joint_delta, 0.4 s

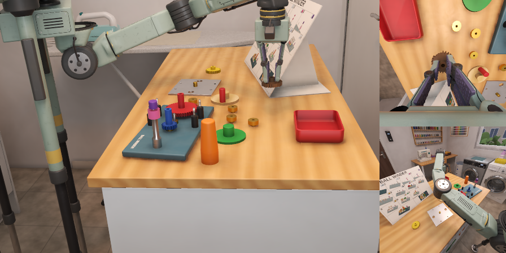R joints 4 108 81 61 78 106 50, 721 -364 115, 0 0 -100, -88 48 0, 15. Torso joints 594. Base. Camera 253 -1432 473, 20 90 -40, 97 -24 -6

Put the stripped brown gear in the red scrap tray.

R501501500498500501501494 B504460500
